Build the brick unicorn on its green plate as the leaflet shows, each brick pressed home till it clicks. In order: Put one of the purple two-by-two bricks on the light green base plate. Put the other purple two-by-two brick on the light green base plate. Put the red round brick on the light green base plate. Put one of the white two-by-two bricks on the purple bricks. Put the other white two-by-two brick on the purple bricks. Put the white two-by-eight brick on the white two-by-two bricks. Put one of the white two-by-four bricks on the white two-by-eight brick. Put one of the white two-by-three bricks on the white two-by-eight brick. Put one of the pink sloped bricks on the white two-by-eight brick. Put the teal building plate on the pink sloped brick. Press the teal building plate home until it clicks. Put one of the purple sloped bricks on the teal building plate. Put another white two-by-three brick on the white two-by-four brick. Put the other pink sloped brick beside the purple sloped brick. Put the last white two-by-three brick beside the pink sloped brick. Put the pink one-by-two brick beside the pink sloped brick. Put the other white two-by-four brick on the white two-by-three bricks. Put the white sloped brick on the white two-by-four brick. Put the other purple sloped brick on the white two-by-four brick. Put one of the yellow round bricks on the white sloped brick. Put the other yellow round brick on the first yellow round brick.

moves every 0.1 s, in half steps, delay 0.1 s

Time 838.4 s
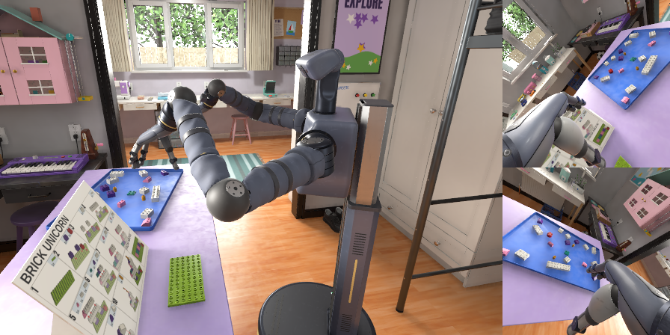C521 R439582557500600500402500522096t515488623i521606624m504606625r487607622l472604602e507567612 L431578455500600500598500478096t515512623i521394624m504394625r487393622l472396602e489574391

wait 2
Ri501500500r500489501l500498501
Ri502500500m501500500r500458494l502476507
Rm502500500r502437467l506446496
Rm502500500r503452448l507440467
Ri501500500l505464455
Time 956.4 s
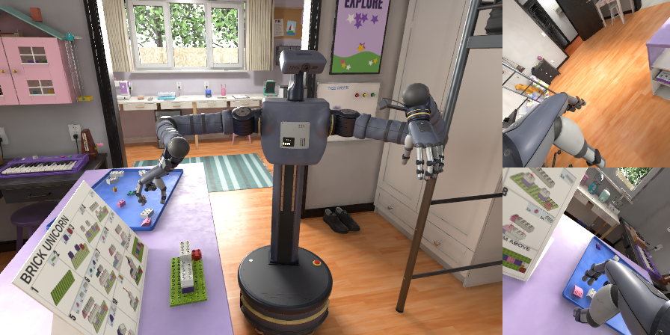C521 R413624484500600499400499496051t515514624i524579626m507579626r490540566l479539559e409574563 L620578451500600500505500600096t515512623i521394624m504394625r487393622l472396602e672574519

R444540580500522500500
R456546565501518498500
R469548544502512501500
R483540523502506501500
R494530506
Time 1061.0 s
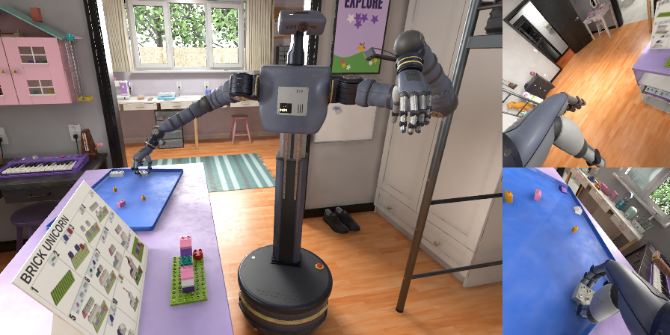C521 R359648609500600500422500437033t515522625i524570625m506570625r490540566l478539559e444562642 L599543442500600500519500598096t515512623i521394624m504394625r487393622l472396602e661539502

Rt500505500i500496500m500495500
Rt500502499i500499500m500499500
Rt501512497i499496499m500496498r500500499l501500499
Rt502521494i499492498m500491496r500500497l501500497
R500492500t502526492i498488497m499488495
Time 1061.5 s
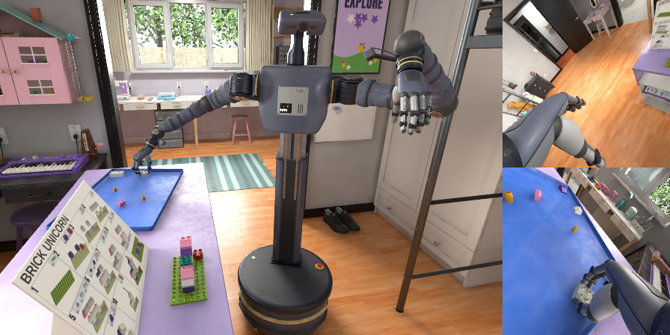C521 R359647609500600500422500437027t515525624i524568625m506567625r490540565l479539559e444562642 L599543442500600500519500598096t515512623i521394624m504394625r487393622l472396602e661539502

R500480500i499488496r500500497l501500497
R500466500t502525492i499487496m499487495r500500497
R500460500l501501498
R502466501r500500497l500500498
R500478500
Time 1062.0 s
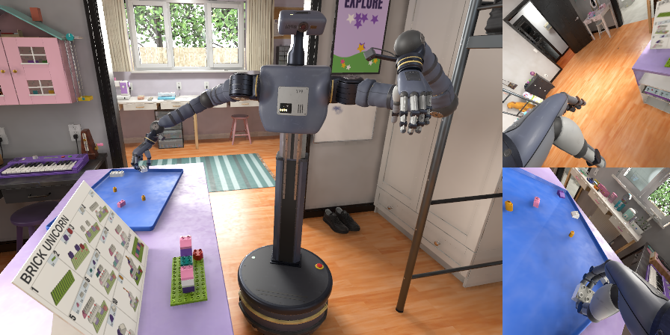C521 R359641609500600500422500437026t515526624i524567625m506567625r490540561l479539555e444557644 L599543442500600500519500598096t515512623i521394624m504394625r487393622l472396602e661539502

R500490500r500501497l500500498
hold
hold
Rr500501498l500501499
R500496500
R500482488
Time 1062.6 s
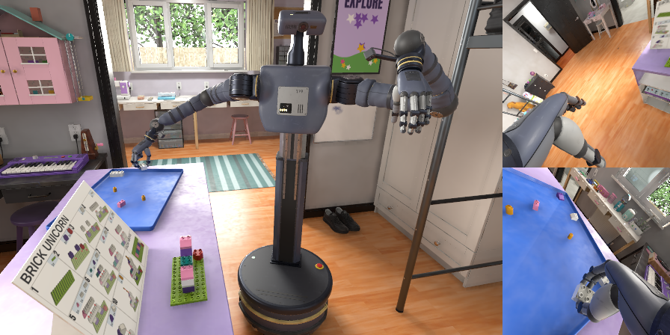C521 R359638609500600500422500437026t515526624i524567625m506567625r490541558l479540552e444555645 L599543442500600500519500598096t515512623i521394624m504394625r487393622l472396602e661539502

R502468471500502500500r499502499l500501499e485456502
R506462442500504500500
R511462417500504500500
R511468408500506500500
R511474408500506500500
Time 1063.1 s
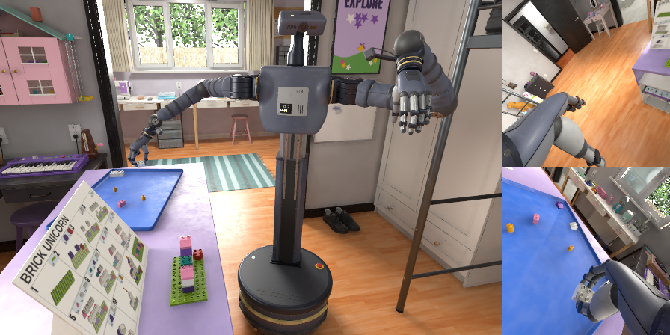C521 R360631599500600500421500439026t515526624i524567625m506567625r490543556l478541551e439541644 L599543442500600500519500598096t515512623i521394624m504394625r487393622l472396602e661539502

R513478409500504500500e451434447
R515480410498504499500e471482467
R512478410498506499500e485522486
R511474405500508500500
R510472399500508500500
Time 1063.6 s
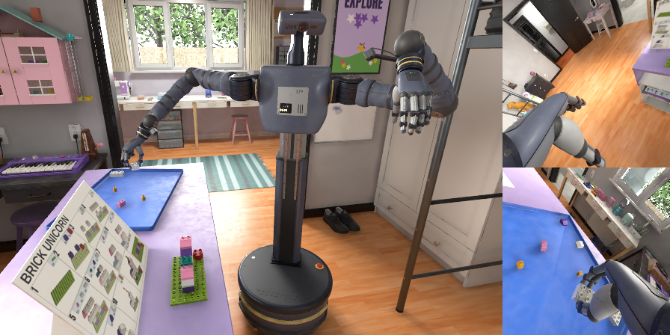C521 R363624571500600500418500443026t515526624i524567625m506567625r490543556l478541551e428530633 L599543442500600500519500598096t515512623i521394624m504394625r487393622l472396602e661539502

R510472395500506500500
R512474396500506500500
R512474396500506500500e466520445
R515472395499506502500
R518472398499506502500
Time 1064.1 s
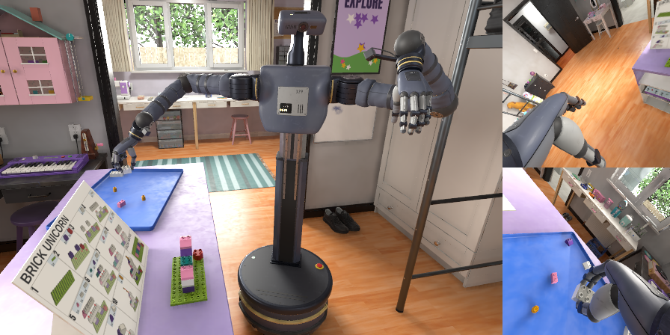C521 R366616542500600500415500448026t515526624i524567625m506567625r490543556l478541551e419536622 L599543442500600500519500598096t515512623i521394624m504394625r487393622l472396602e661539502

R522476398500506500500
R527478398500508500500
R536480399500508500500
R544484402500506500500
R549486405500506500500
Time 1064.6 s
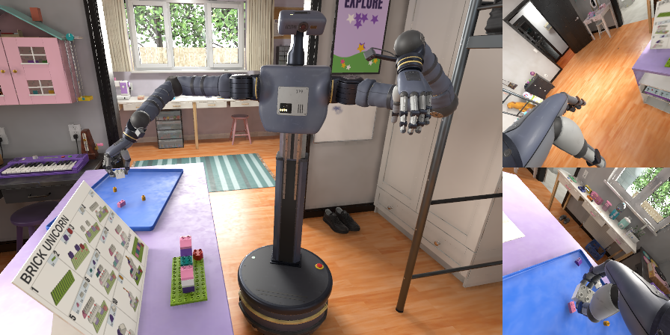C521 R373610514500600500411500454026t515526624i524567625m506567625r490543556l478541551e410536601 L599543442500600500519500598096t515512623i521394624m504394625r487393622l472396602e661539502

R555488410500506500500
R562490414500506500500
R567494417500506500500
R574498421500506500500e503494410 Le502500501
R579498425500506500500
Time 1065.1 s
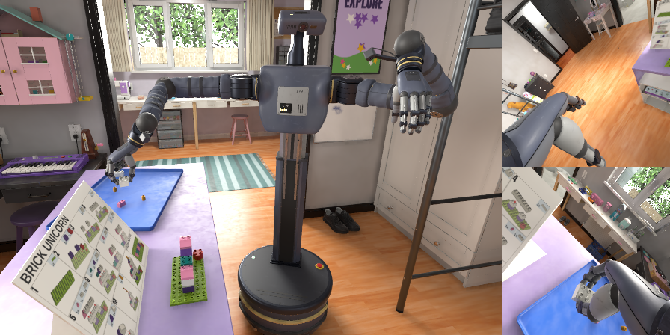C521 R389607489500600500409500459026t515526624i524567625m506567625r490543556l478541551e407536577 L599543442500600500519500598096t515512623i521394624m504394625r487393622l472396602e661539502

R581498428500506500500
R582502431500506500500
R584504432500506500500e526498407
R584504432500506500500
R585500431500506500500
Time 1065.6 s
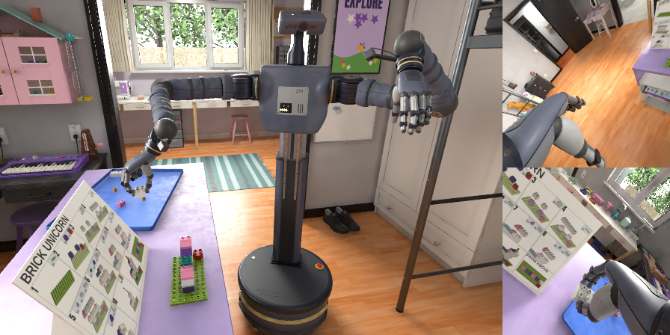C521 R411607469500600500406500465026t515526624i524567625m506567625r490543556l478541551e412536552 L599543442500600500519500598096t515512623i521394624m504394625r487393622l472396602e661539502

R584502432500506500500
R584502432500506500500
R584502432500506500500e561502416
R584504432500506500500
R584510432500506500500
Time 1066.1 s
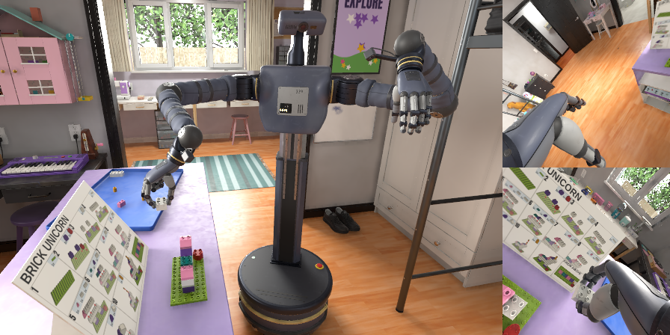C521 R434608449500600500404500471026t515526624i524567625m506567625r490543556l478541551e426537527 L599543442500600500519500598096t515512623i521394624m504394625r487393622l472396602e661539502

R578520438500506500500
R560536451497506501500
R540548466
R517542485
R502530497500500500500e513510494
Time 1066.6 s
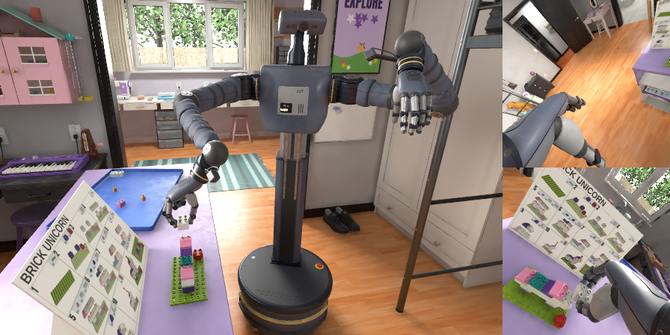C521 R453615434500600500403500476026t515526624i524567625m506567625r490543556l478541551e445544511 L599543442500600500519500598096t515512623i521394624m504394625r487393622l472396602e661539502

R499520502
R499510502
hold
R500502500
hold
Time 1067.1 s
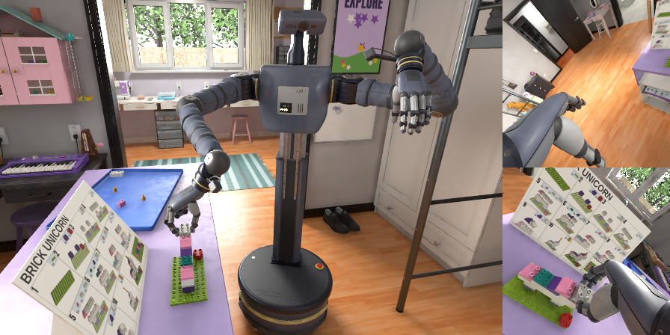C521 R453621433500600500403500476026t515526624i524567625m506567625r490543556l478541551e447546510 L599543442500600500519500598096t515512623i521394624m504394625r487393622l472396602e661539502

hold
hold
R501500498498502499500
R502504497
R502506497
R500504496
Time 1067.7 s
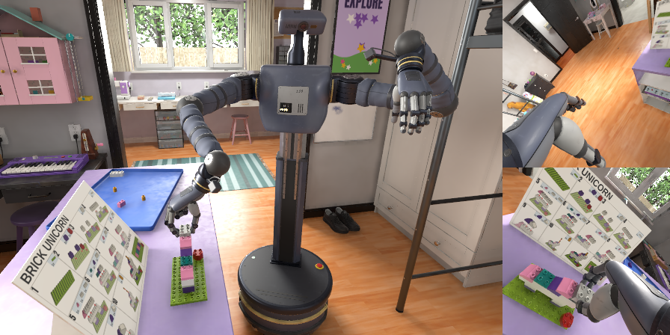C521 R453621433500600499403500477026t515526624i524567625m506567625r490543556l478541551e447547510 L599543442500600500519500598096t515512623i521394624m504394625r487393622l472396602e661539502

R500502496
R502502497
R501502498
R497502501i498487496m500488496
R498502503
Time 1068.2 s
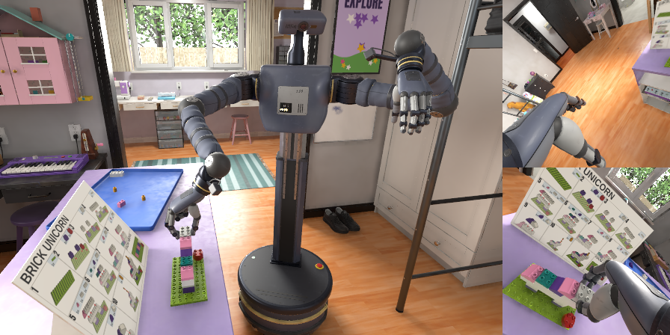C521 R453622432500600499403500477026t515526624i524567625m506567625r490543556l478541551e448548509 L599543442500600500519500598096t515512623i521394624m504394625r487393622l472396602e661539502

hold
R503502502
hold
hold
R500504500
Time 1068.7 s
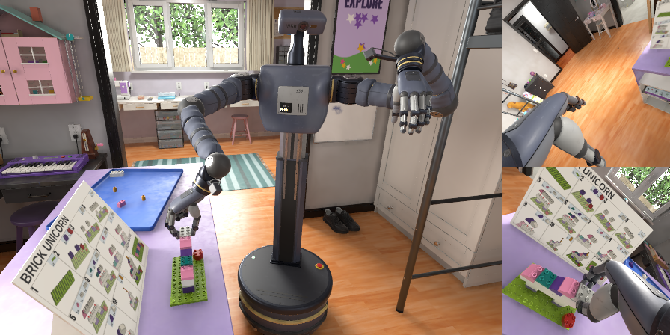C521 R453622432500600499403500477026t515526624i524567625m506567625r490543556l478541551e448548509 L599543442500600500519500598096t515512623i521394624m504394625r487393622l472396602e661539502

R498510499
R500516500
R499520502
R498522499500500500500
R498518499
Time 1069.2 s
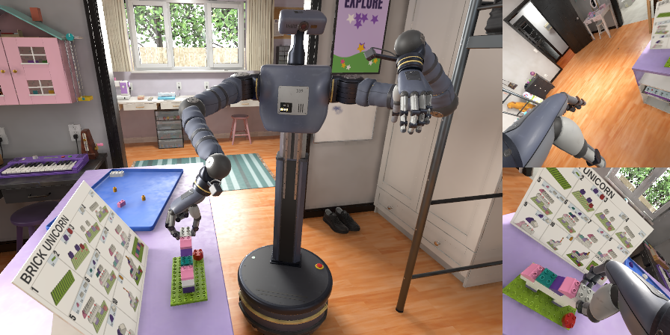C521 R453623432500600499403499477026t515526624i524567625m506567625r490543556l478541551e448549509 L599543443500600500519500598096t515512623i521394624m504394625r487393622l472396602e661539502

hold
R499508502
R499500502
R498500499
hold
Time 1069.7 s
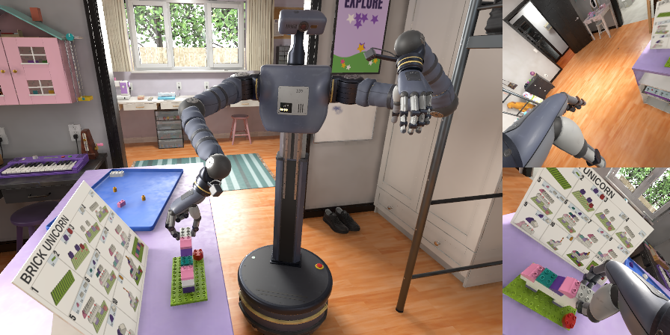C521 R453623432500600498403499477026t515526624i524567625m506566625r490543556l478541551e448548509 L599543442500600500519500598096t515512623i521394624m504394625r487393622l472396602e661539502

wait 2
R500500500t501520495i498490498m500491497
Rt500507499i499497499m500497499
R500498500t500499500i500501500m500501500
Rt500498500i501502500m500502500
R500496500t500497500i500503500m500503500
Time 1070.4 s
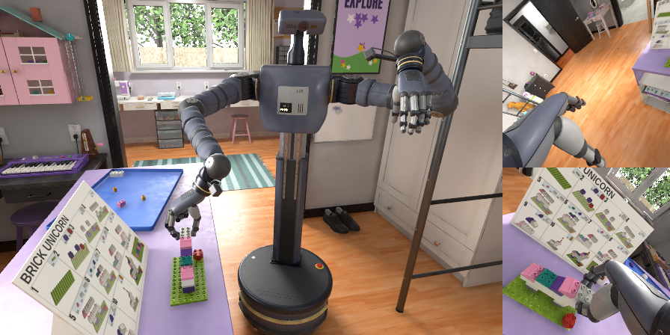C521 R453623432500600499403499477029t515524625i523568625m507568625r490543556l478541551e448548509 L599543442500600500519500598096t515512623i521394624m504394625r487393622l472396602e661539502

R500492500t500496500i500504500m500504500
R500484500t500491500i500510500m500510500r500498504l500499504
R499476502r500499504l500499503
R499462502r500498506l501498506
R500454500r500500504l501500503e489472502
